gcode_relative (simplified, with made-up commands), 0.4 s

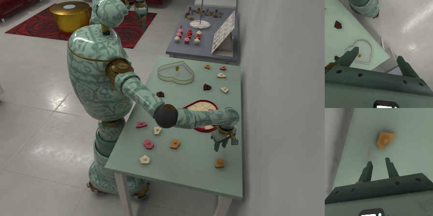R 429 -570 935, 0 0 -100, -99 -13 0, 37. L 334 299 1220, 0 0 -100, 0 100 0, 110. Base. Camera -114 -1129 1842, 29 68 -67, 92 -38 1

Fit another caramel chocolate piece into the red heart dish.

T1 G91 G1 X-20.6 Y-45.4 Z-3.4 A0.1 B0.0 C4.0 S37.5
